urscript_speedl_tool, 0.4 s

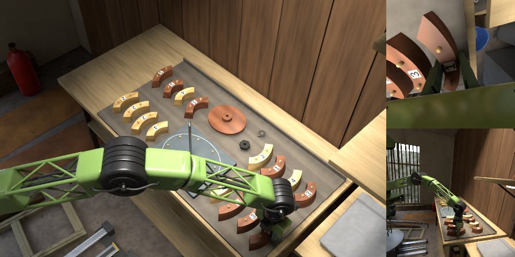R 229 1343 653, 0 100 1, 67 0 -75, 34. Base. Camera 1372, -2 77 64, 100 2 0

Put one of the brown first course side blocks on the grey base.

speedl(in_tool([0.000, 0.000, -0.008, 0.00, 0.00, 0.00]), a=5)
rq_move(207)
set_base([0.000, 0.000, 0.000])
